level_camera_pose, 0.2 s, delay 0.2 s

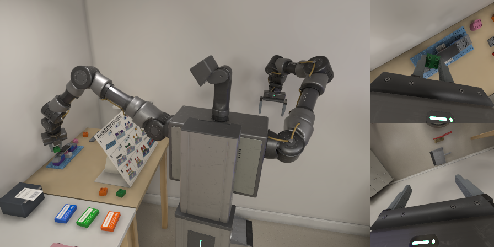R 488 585 1316, 0 100 0, -95 0 30, 110. L -677 743 1171, -25 91 32, 79 0 61, 31. Base. Camera 833, 1 45 89, 100 -1 0
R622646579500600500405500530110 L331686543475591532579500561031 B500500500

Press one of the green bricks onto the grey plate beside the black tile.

L334683558494591540599500515000
